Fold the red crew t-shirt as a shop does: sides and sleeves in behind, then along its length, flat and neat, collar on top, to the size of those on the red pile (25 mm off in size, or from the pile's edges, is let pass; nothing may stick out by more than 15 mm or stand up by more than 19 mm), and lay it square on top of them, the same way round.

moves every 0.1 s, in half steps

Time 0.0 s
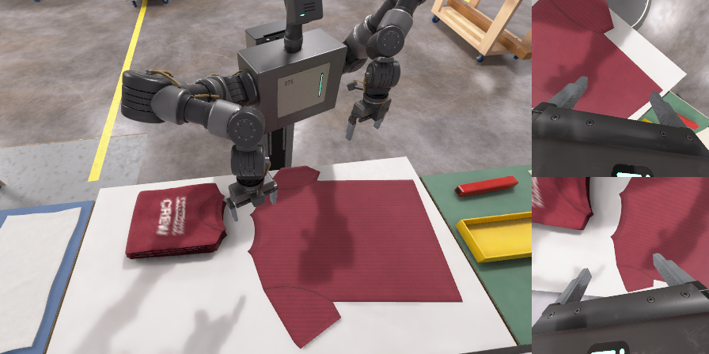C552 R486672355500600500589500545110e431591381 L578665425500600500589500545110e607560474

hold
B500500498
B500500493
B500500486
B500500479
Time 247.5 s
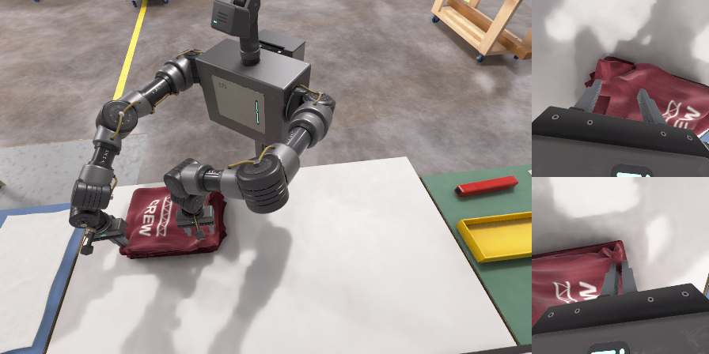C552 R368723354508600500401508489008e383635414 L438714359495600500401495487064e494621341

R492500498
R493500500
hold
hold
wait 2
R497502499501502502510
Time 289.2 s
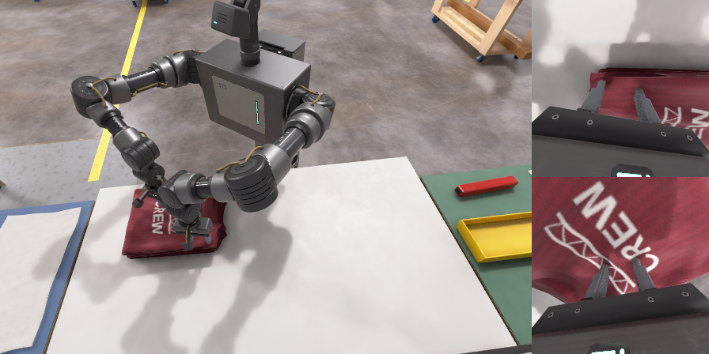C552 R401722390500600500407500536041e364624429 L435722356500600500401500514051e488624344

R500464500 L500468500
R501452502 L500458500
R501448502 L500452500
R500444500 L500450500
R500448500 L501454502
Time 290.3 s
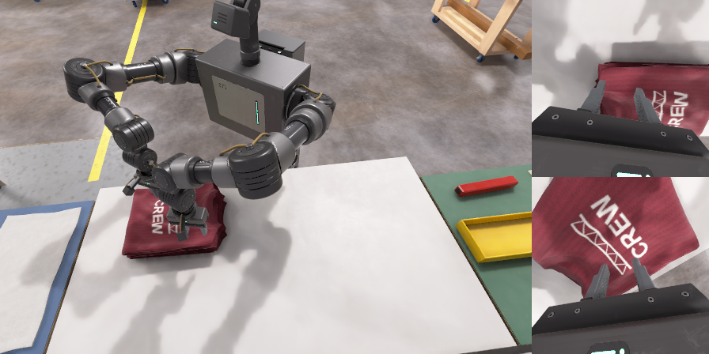C552 R401705390500600500407500536041e364612433 L436707356500600500401500513051e491613345

R500494500501500502503 L503494501500500500503
R499486503501500502507 L508484502500500500506
R499472506500500500500 L517470503
R498462508500500500506 L525460505500500500504e528464498
R495458511 L529456504
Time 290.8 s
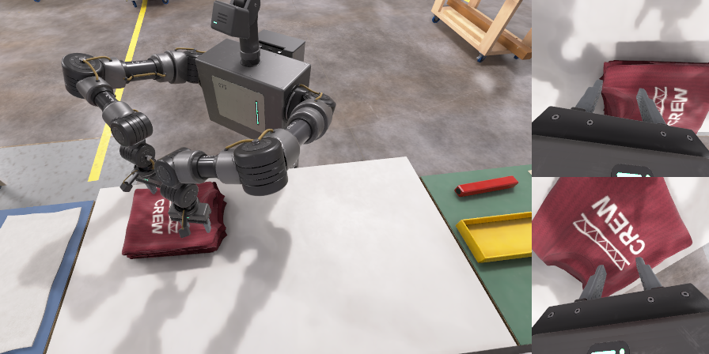C552 R401699391500600500407500536054e364609435 L439701357500600500401500513061e494609344

R493460514500500500504 L535458505500500500504
R492464517e494470523 L539466505
R491468518500500500505 L542470505500500500504
R490472521 L545476506
R489474527500500500505 L548478506500500500504
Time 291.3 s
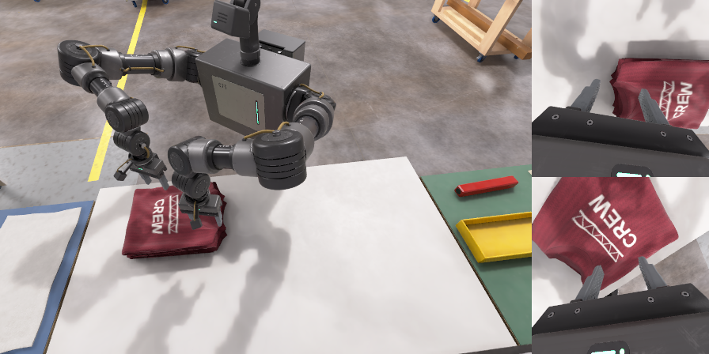C552 R399691396500600500407500536067e362603440 L449693358500600500401500514073e503603343

R485476532e489470534 L552480506
R483476536500500500505e492462539 L555480506502500499503
R481478537e490464543 L556482508
R484480540502500499504 L558484507502500499503
R481482539 L558488507
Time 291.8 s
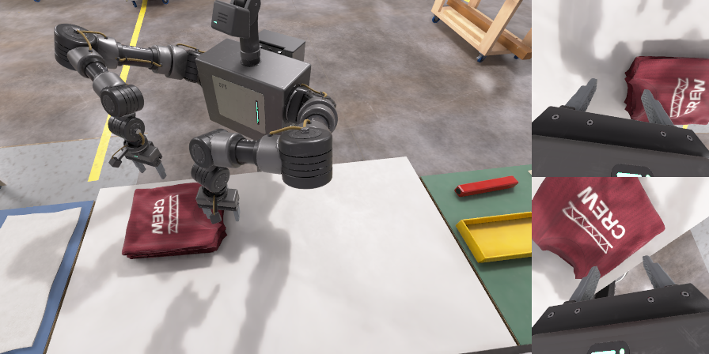C552 R395686404500600500407500536077e359596449 L462689360500600500401500513079e515599341

R479484541500500500503 L557488505
R481484539 L557492505
R481486539 L555492504500500500503
R482486538 L555492504
R482488538502500499504 L555494504
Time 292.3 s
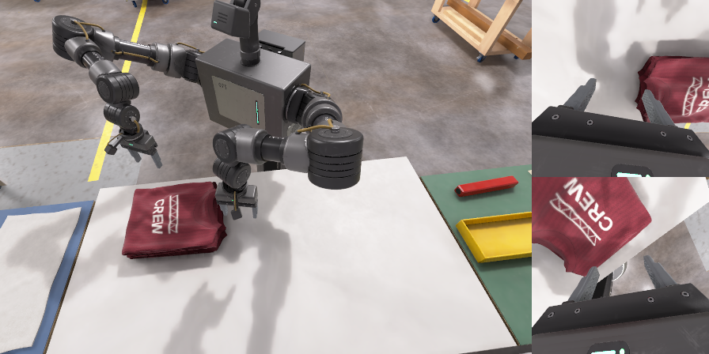C552 R390683414500600499407500535084e354594459 L475687361500600500401500513082e529598339

R484490537 L554496505e549492501
R483492536 L550496502
R487494528 L540496502
R491498518 L528498503
R496500508501500502500 L514500500
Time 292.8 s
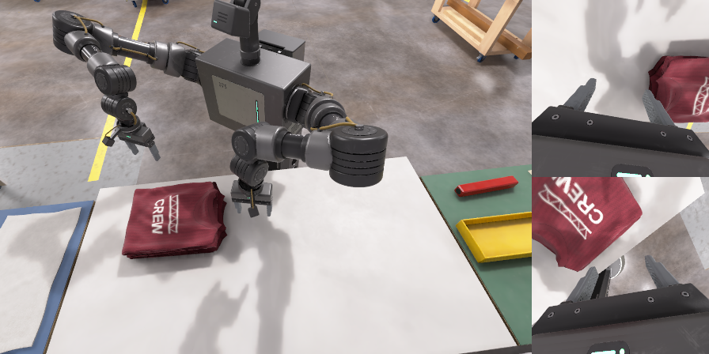C552 R387681420500600500407500536084e351593467 L485686362500600500401500513082e539597339

R497500502
hold
hold
hold
R503504498500496500500
R507510493500492500497
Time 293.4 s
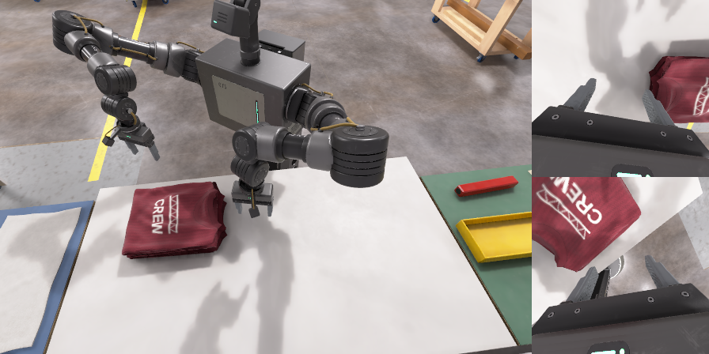C552 R387681420500600500406500535084e351593467 L486686362500600500401500513082e540598339

R512520485500486500500
R514528478500480500500 L500500500
R516534477500478500500
R517536479499476498497
R517538482499478498500e508516468
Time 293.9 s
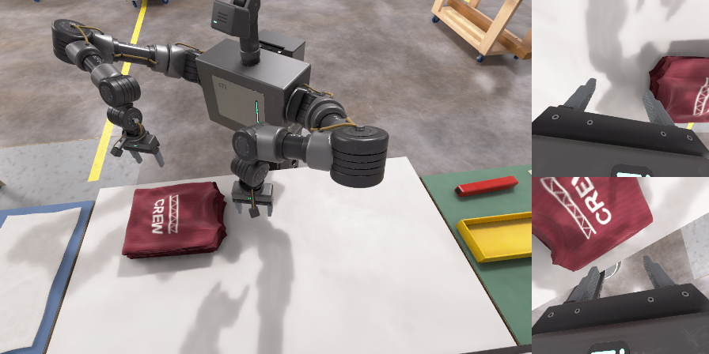C552 R390688416500600501402500520078e352597459 L486686362500600500401500513082e539598339

R518538483498480501500e508518466
R518540483498482501500e509522463
R517542486500482500496e505526465
R515542487500482500500
R515544490500484500500
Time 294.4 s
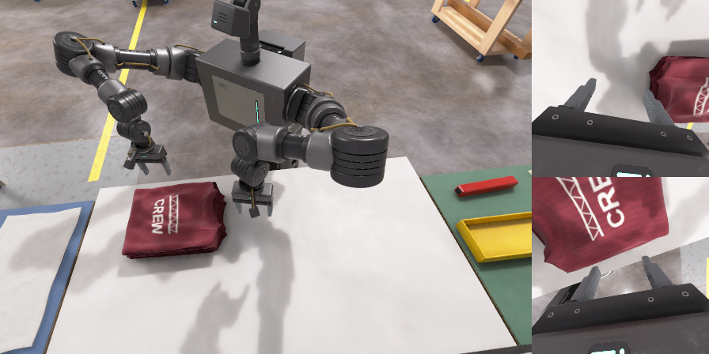C552 R394698412500600500400500504074e354602451 L486686362500600500401500513082e539598339

R516544492500484500500
R517546493500486500497
R518548495500486500500
R518550495499488498500
R512552497497490499500
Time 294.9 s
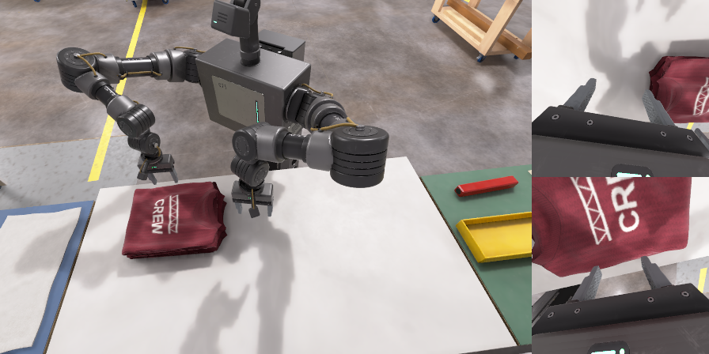C552 R398708411500600501400500493071e356611443 L486686362500600500401500513082e539598339

R508554497
R504556499500498500500
R503556501
R500546500
R497532499
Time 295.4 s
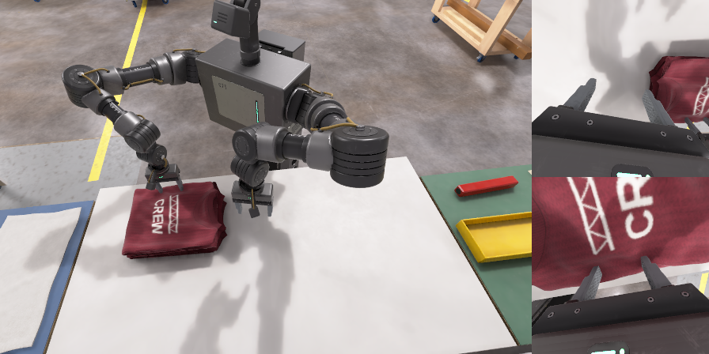C552 R399722410500600500401500489071e355622439 L486686362500600500401500513082e540598339

R500516500
hold
R499502503
R498502504
R497502507e499494503
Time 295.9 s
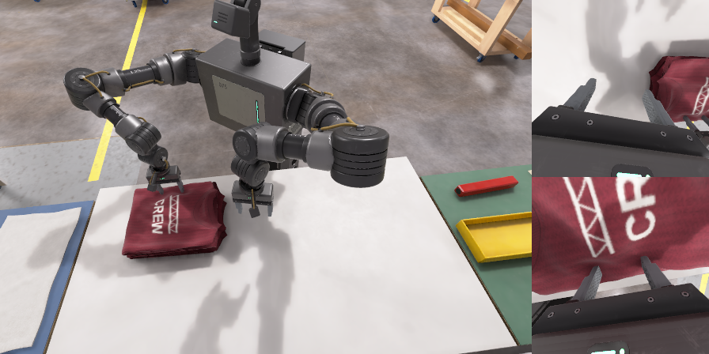C552 R399724410500600500401500489070e355623439 L486686362500600500401500513082e539598339

R498504508
R498502508
R498502508
R497502509
hold
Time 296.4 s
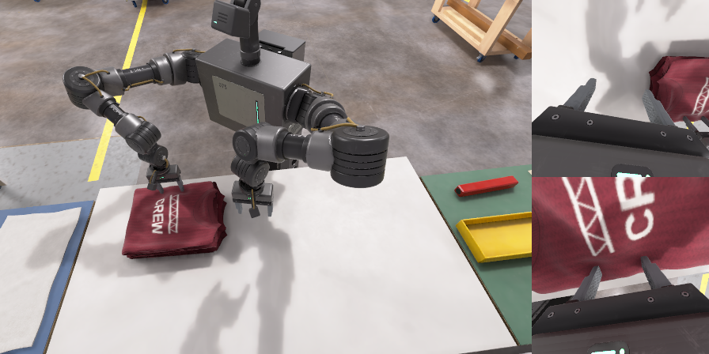C552 R399724412500600500401500489070e355622439 L486686362500600500401500513082e540598339

R497502507
hold
hold
hold
R499496503
R499490503
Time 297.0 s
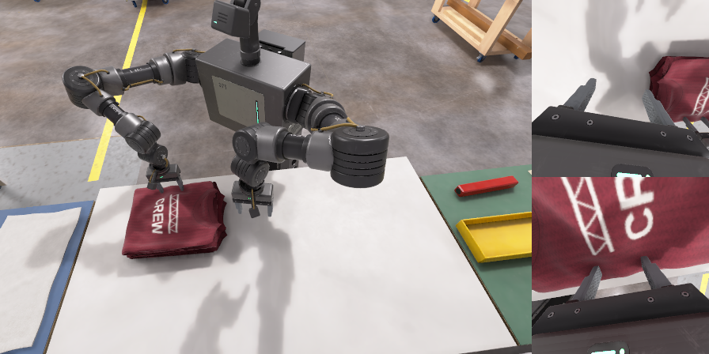C552 R399723412500600500401500489070e355622440 L486686362500600500401500513082e540598339

R499478503
R499470503
R500468500500496500500
R499470496500492500500
R500474490500484500500
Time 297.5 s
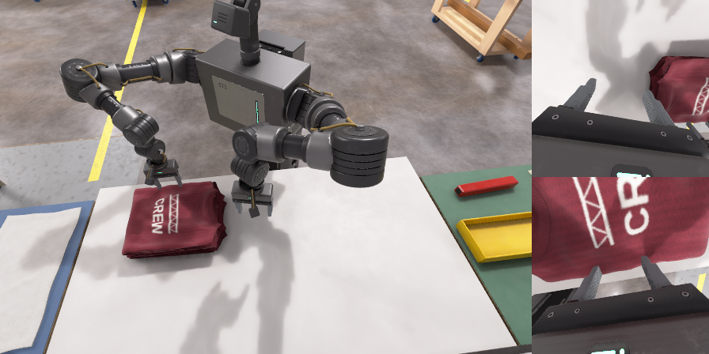C552 R399718412500600500401500487071e355617441 L485686362500600500401500513082e539598339

R499478484500476500503
R499482481500470500500
R500484478500466500500
R500490478500468500500
R499494477500470500500
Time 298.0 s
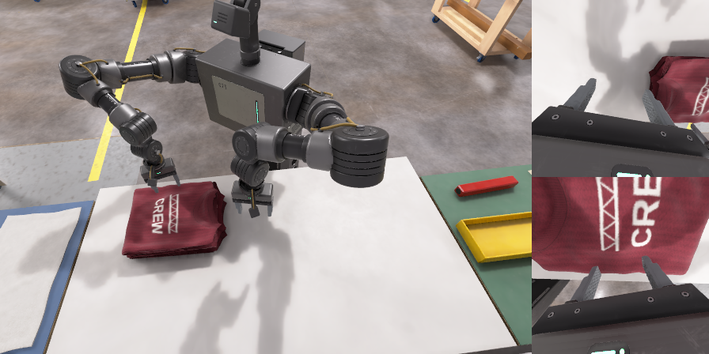C552 R399713407500600500408500462074e356614441 L486686362500600500401500513082e540598339

R499498477500472500500
R499498477500472500503
R499498477500474500500e514492488
R499498477500474500500
R499498474500474500500
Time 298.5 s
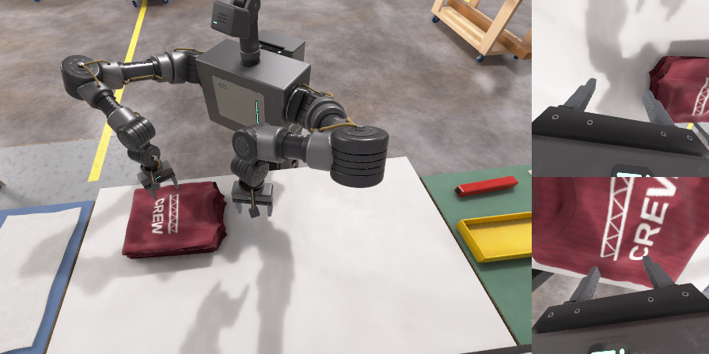C552 R398713401500600500418500442077e359613438 L486686362500600500401500513082e540598339

R499498474500474500500
R498500472498474501500
R498500475498474501500
R500500476500474500503
R500502476500474500500
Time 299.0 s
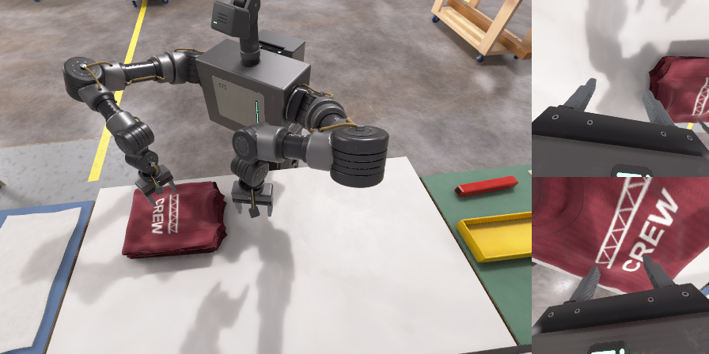C552 R398713395500600500433500426077e362613435 L485686362500600500401500513082e540598339

R500510478500478500500
R499518481500482500500
R499530488
R501538494
R500542500
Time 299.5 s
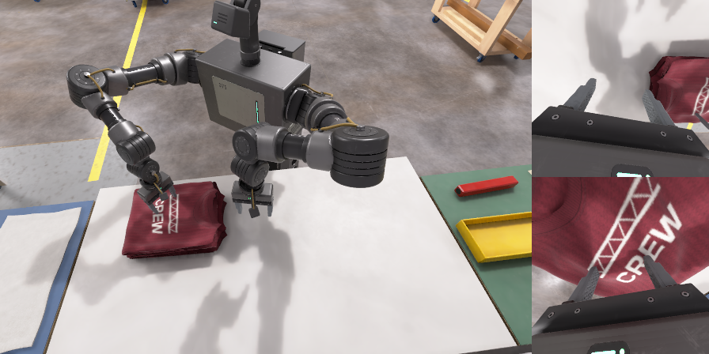C552 R398719392500600500441500419080e364617431 L486686362500600500401500513082e540598339

R500536500
R498528501
R500518500
R501510502500498500500
hold
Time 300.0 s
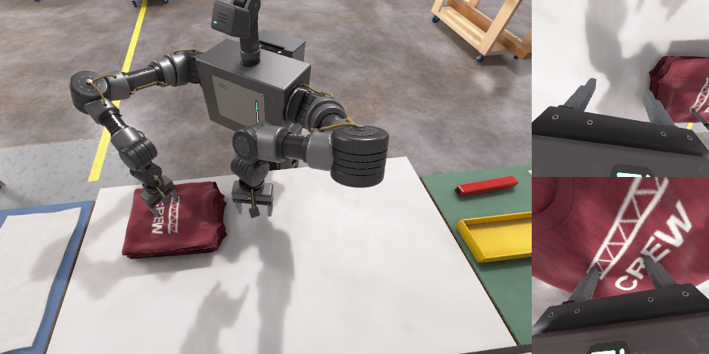C552 R398724392500600500441500419080e364621430 L486686362500600500401500513082e540598339

hold
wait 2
R500494500
R500484500
R500466500
R499450503
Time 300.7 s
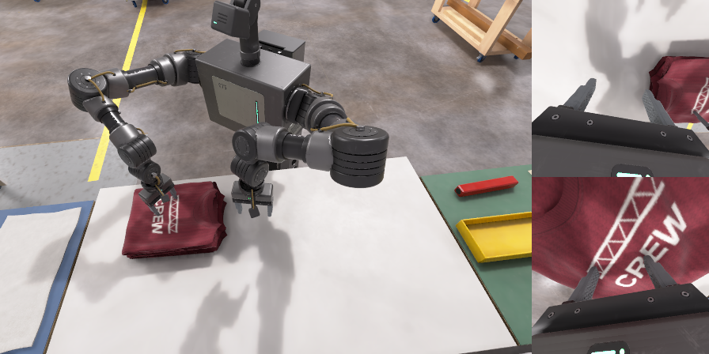C552 R398720392500600500442500419080e364619431 L485686362500600500401500513082e540598339

R499438503500504500500e503450515
R501438502500508500500
R500442500500510500500
R501446502500512500500
R499448506500516500500
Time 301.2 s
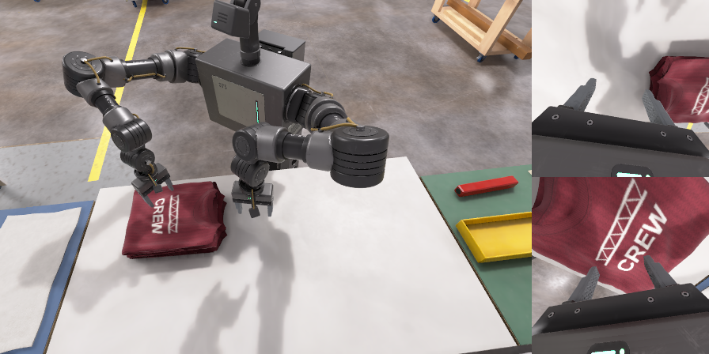C552 R398707392500600500437500422080e364609435 L486686362500600500401500513082e540598339

R498450511500518500500
R496452519500520500500
R495454525500522500503
R495458528500524500500
R494460531502524499500
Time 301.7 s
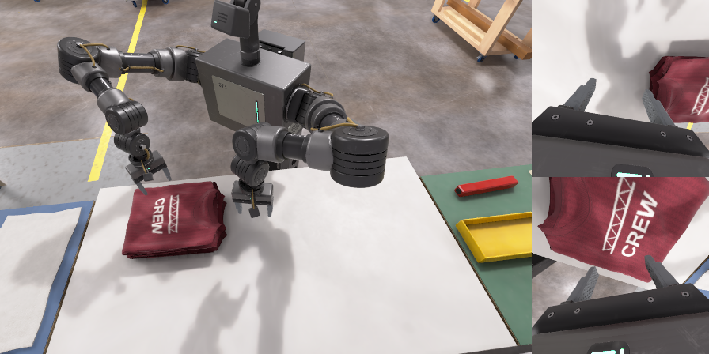C552 R397695397500600500423500436083e362601441 L486686362500600500401500513082e540598339

R494460533500524500500
R495462535500524500500
R495462535500522500500
R494464533502522499500
R492466534502522499500e494472538
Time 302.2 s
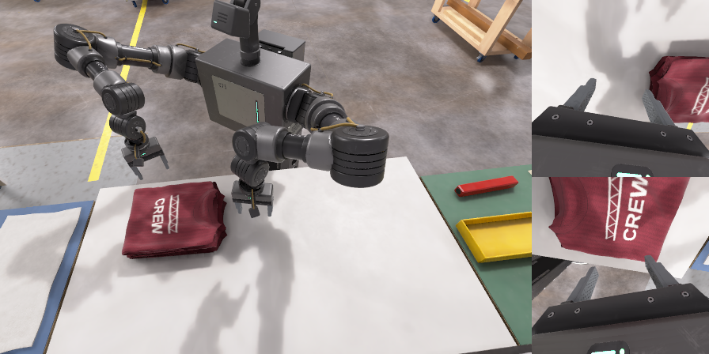C552 R395685405500600500412500452083e359596450 L486686362500600500401500513082e540598339

R493470536500520500500e494474538
R492470539500520500500
R492472539500518500500
R494478531502516499500
R497486521503510501500
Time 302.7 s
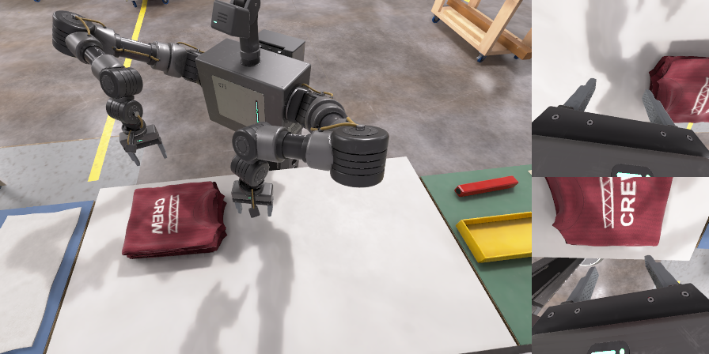C552 R394679413500600499406500465083e356591459 L485686362500600500401500513082e540598339

R498494511
R499498503500502500500
R500500500
R500500500500500500500
hold
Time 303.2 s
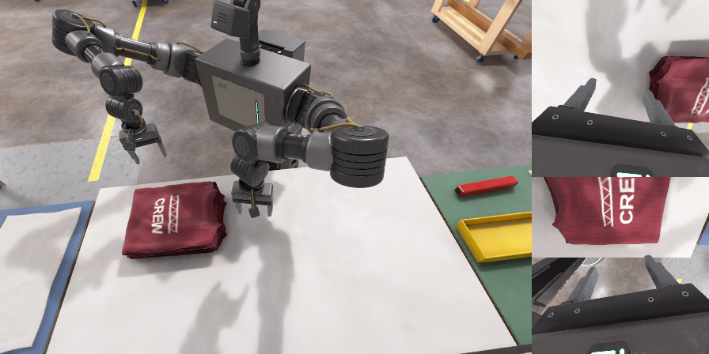C552 R394679415500600500406500467083e356590460 L485686362500600500401500513082e540598339

hold
hold
hold
hold
hold
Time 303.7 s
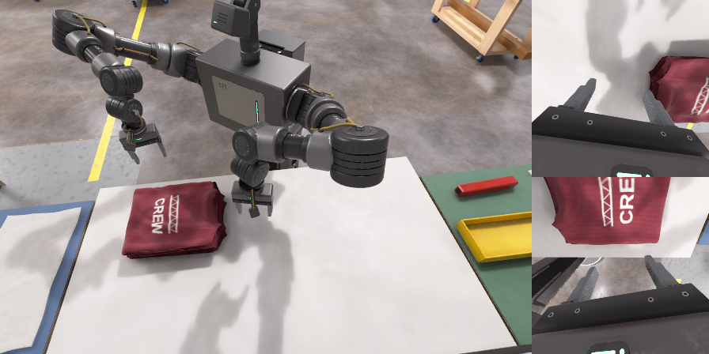C552 R394679414500600500406500467083e356590460 L485686362500600500401500513082e540598339

hold
hold
hold
hold
hold
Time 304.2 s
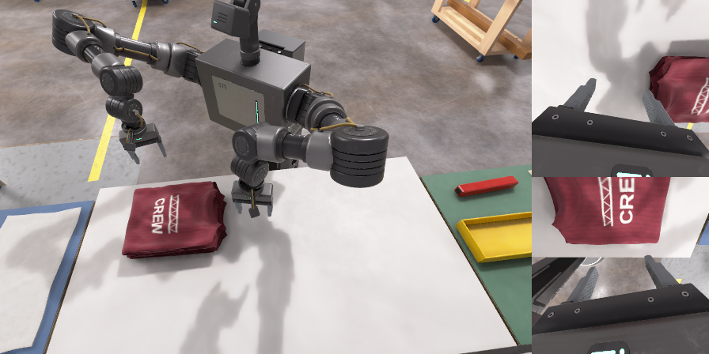C552 R394679415500600500406500467083e356590460 L485686362500600500401500513082e540598339

done
